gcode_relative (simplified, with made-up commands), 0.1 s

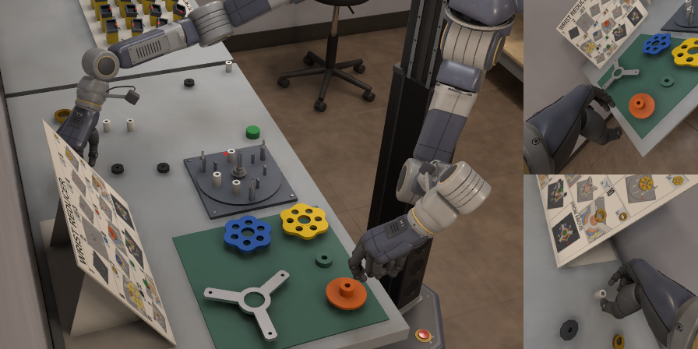R 665 -332 54, -1 0 -100, 92 39 -1, 18, tips 15 24 124, 15 70 125, 6 43 74, -10 40 66, -21 39 60. L 441 347 133, 0 0 -100, -82 57 0, 41, tips 15 -19 124, 23 -75 125, 7 -75 126, -10 -40 66, -22 -39 60. Base. Camera 1252 922 1125, -52 -58 -63, -76 64 4

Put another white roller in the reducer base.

T1 G91 G1 X0.2 Y-0.3 Z-0.5 A0.0 B0.0 C0.0 S18.2
T2 G91 G1 X-0.3 Y-0.1 Z0.2 A0.0 B0.0 C0.0 S40.5
